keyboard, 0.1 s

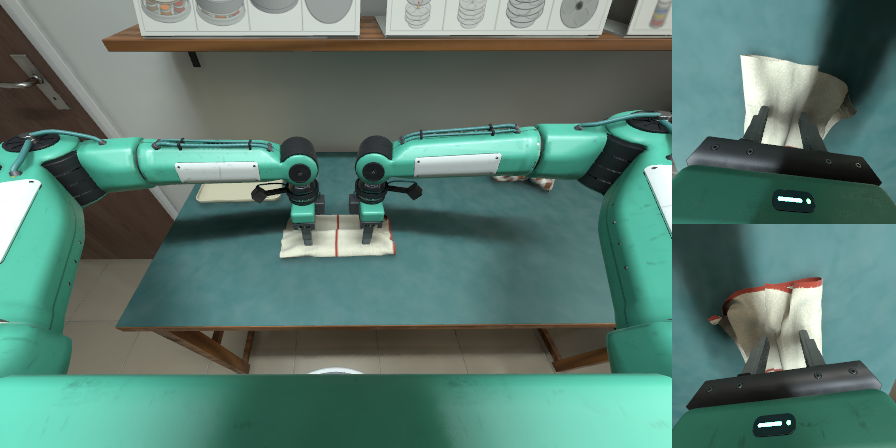R 75 479 373, 0 100 -5, 2 -5 -100, 45. L -69 479 370, 1 100 -5, -3 5 100, 46. Base. Head 0 50. Camera 1286, 0 77 64, 100 0 0

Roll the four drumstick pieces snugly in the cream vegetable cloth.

R> d1 k2 x1 L> k2 x1
